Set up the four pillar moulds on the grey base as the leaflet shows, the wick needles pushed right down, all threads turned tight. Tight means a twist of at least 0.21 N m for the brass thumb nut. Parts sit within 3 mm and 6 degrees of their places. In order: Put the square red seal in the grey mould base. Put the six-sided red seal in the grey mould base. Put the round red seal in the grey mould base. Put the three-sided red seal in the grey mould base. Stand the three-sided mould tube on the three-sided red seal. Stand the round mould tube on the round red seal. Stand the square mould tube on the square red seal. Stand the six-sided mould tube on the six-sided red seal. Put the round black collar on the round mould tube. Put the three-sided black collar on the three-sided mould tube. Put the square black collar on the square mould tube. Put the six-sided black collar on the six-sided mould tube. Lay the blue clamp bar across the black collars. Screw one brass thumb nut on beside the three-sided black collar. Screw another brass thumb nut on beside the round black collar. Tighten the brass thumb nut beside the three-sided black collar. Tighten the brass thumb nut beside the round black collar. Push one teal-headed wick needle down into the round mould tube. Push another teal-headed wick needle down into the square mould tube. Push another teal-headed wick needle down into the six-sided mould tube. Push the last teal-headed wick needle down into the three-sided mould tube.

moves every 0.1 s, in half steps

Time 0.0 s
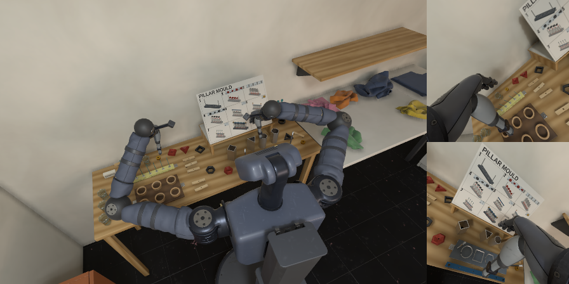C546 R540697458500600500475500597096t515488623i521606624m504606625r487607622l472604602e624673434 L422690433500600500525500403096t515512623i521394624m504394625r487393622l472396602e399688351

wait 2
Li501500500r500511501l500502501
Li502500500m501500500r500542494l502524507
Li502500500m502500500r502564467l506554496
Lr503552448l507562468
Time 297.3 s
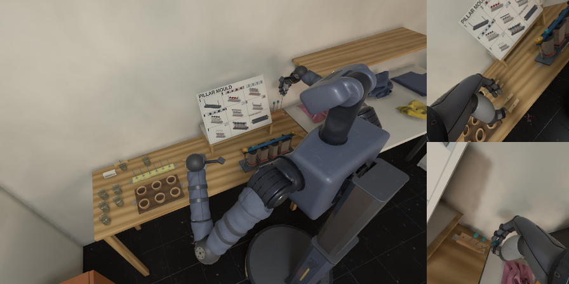C546 R595717554500600500466500594006t515536625i524556625m506557626r490543557l478542552e659682474 L473718410500600500508500400031t516476624i524430625m507430625r490460566l478461559e482709318

R473462392500470500500
R471462388500470500500m500494497
R468464388497470500500
R467466390497468500500
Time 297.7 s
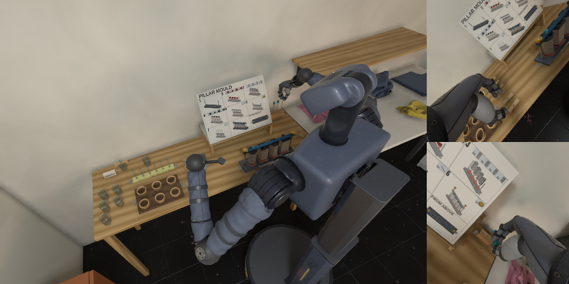C546 R589709531500600501447499585006t515535625i524556625m506557625r490543557l478542552e669679469 L473718410500600500508500400031t516476624i524430625m507430625r490460566l478461559e482709318

R464466390497466500500
R461468387497466500500
R457470389499464502500
R451476392500462500500
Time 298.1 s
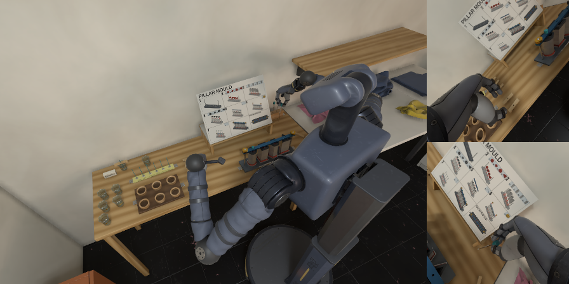C546 R581702507500600501427499569006t515535625i524556625m507557625r490543557l478542552e673677468 L473718410500600500508500400031t516476624i524430625m507430625r490460566l478461559e482709318

R446480393498460499500
R438484397497458500500
R432488400497456500500
R430492403499456502500
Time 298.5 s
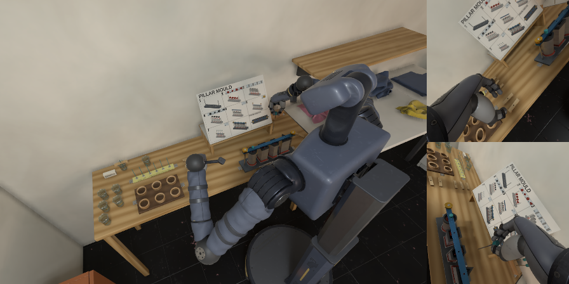C546 R568699485500600500410500543006t515535625i524556625m507557625r490543557l478542552e664681472 L473718410500600500508500400031t516476624i524430625m507430625r490460566l478461559e482709318

R430498409500456500500
R440510422500462500500
R453520441499472502500
R476516467499484502500
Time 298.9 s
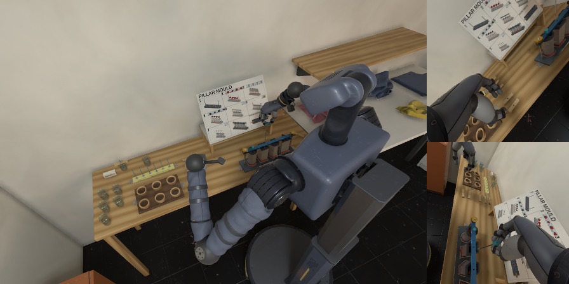C546 R555700468500600501401500516006t515535625i524556625m507557625r490543557l478542552e650688475 L473718410500600500508500400031t516476624i524430625m507430625r490460566l478461559e482709318

R492506488
hold
R500500500
hold
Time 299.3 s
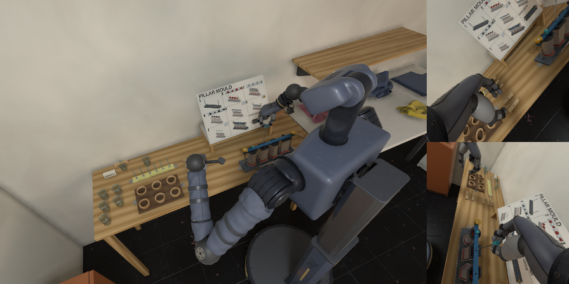C546 R554701466500600500401500514006t515535625i524556625m507557625r490543557l478542552e648688475 L473718410500600500508500400031t516476624i524430625m507430625r490460566l478461559e482709318

hold
R503504500
R505508497500498500500
R505508497
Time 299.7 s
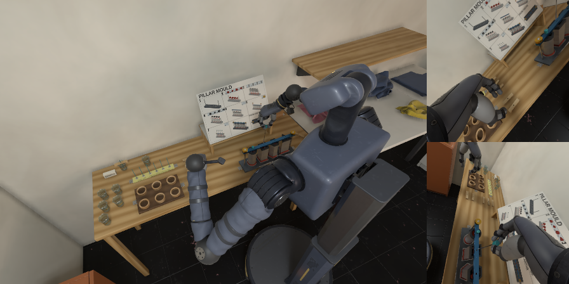C546 R554702466500600500401500513006t515535625i524556625m507557625r490543557l478542552e649689474 L473718410500600500508500400031t516476624i524430625m507430625r490460566l478461559e482709318

R504508498
R503508500
R501506498
R500504500
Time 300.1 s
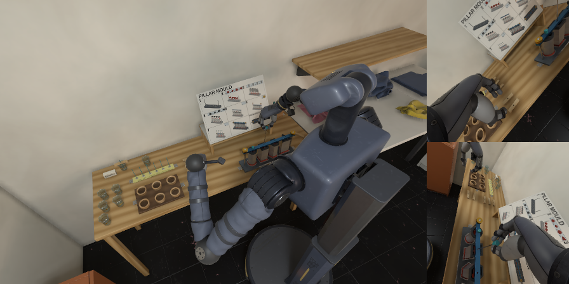C546 R554704465500600500401500513006t515535625i524556625m507557625r490543557l478542552e650689474 L473718410500600500508500400031t516476624i524430625m507430625r490460566l478461559e482709318

Rt501508497i499499500
hold
hold
R500500500500502500500t500514495i499495498m499491495r500500501
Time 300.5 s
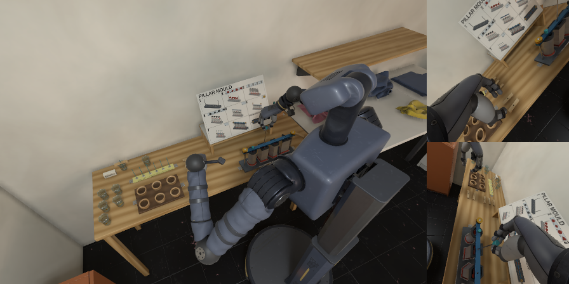C546 R554704465500600500401500513006t515536624i523556625m507557625r490543557l478542552e650689474 L473718410500600500508500400031t516476624i524430625m507430625r490460566l478461559e482709318

R500502500t502523491i498490496m499487493
R501506498t502526489i498489496m499485492r499500500
R503512500t502526489r500500499
R503518500l501500499
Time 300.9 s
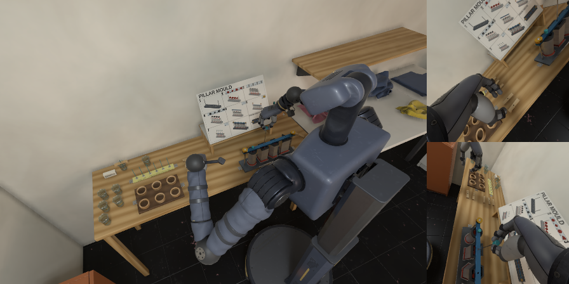C546 R554705465499600500401499514004t515536624i523555625m508556625r490543557l478542552e651689473 L473718410500600500508500400031t516476624i524430625m507430625r490460566l478461559e482709318

R503520500r500500499
R503518500
hold
hold
Rt501520492i499494497m498489495
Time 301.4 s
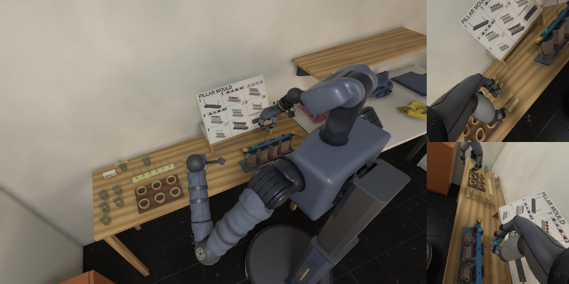C546 R555706465499600501401499514004t515536624i524554624m508556624r490543556l478542551e652690473 L474718410500600500508500400031t516476624i524430625m507430625r490460566l478461559e482709318

Rt500507498i500498499m499496498
Rt500499500i500501500m500501500
R502510501t500498500i500502500m500502500
R500496503t500497499i500504500m501504500
R497480503t500497500i500504500m501504500
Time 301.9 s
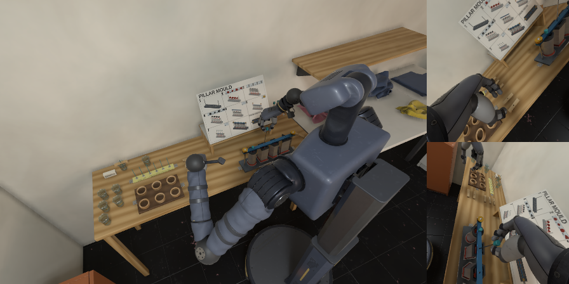C546 R555706465500600500401500514010t515533624i524557624m508559624r490543556l478542551e652690473 L473718410500600500508500400031t516476624i524430625m507430625r490460566l478461559e482709318

R492468501t500491500i500512501m500510501r500499502l500500503
R490468500498498499500i500510501m499508501r500498506l500499503
R493478502t500495500m498506500r500499504l501498506
R496490502t500499500m498502500l500499504
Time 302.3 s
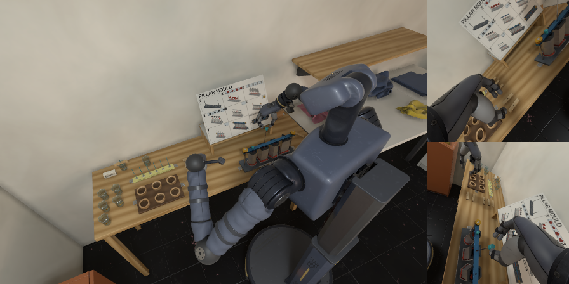C546 R553700466500600500401500513028t515525624i524568625m508568625r490541561l478540554e648688475 L473718410500600500508500400031t516476624i524430625m507430625r490460566l478461559e482709318

Rr500500502l500500503
Rl500500502
Rr500500502
Rr500500502
R500500500r500500502l500500501
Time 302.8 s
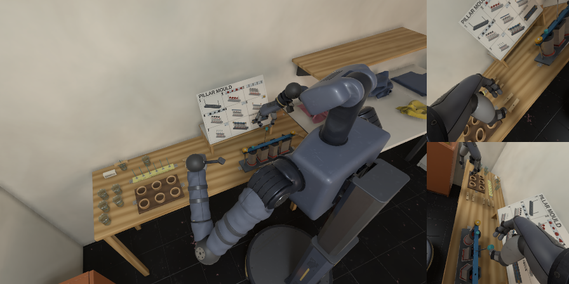C546 R553700466500600500401500513028t515525624i524568625m506568625r490541564l478540558e647688476 L473718410500600500508500400031t516476624i524430625m507430625r490460566l478461559e482709318

Rr500500502
Rt501508500i497494500m498493500
Rt501512500i498494500m497494501
Rt501513500i498494500m498493501
Rt501510499i500494500m500492499
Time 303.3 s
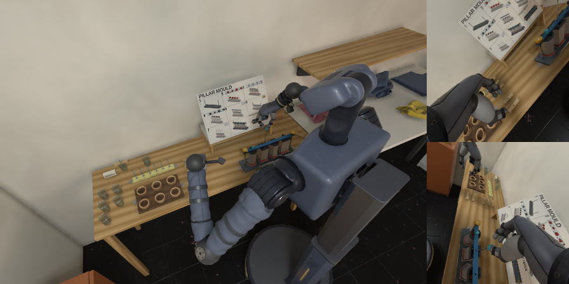C546 R553700466500600500401500513013t516535624i522562625m504562626r490541565l478540559e647688476 L473718410500600500508500400031t516476624i524430625m507430625r490460566l478461559e482709318

Ri500494500m500491498
Rt500503500i499494500m500492498
Ri499493498
hold
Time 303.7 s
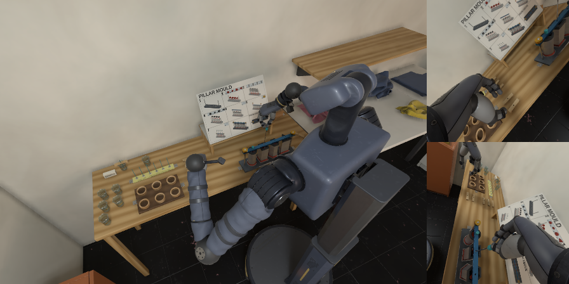C546 R553700466500600500401500513000t517541624i521555625m504553624r490541565l478540559e647688476 L473718410500600500508500400031t516476624i524430625m507430625r490460566l478461559e482709318

Ri500497499
hold
hold
R508508496500502500500
R514516496
